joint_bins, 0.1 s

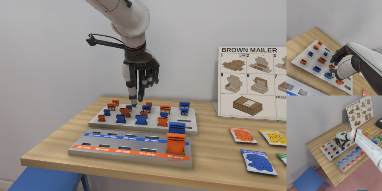R joints 28 15 98 15 38 -47, 662 -245 103, 2 0 -100, 99 -13 2, 23, tips 21 44 177, 34 89 179, 9 88 178, -14 57 94, -30 55 84. Torso joints 345. Base. Camera 3 -318 318, 95 7 -30, 7 -100 -1

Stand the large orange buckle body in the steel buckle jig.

122 133 125 123 124 139 44 128 128 128 128 128 128 128 128 128 128 128 128 128 128 128 128 128 128 128
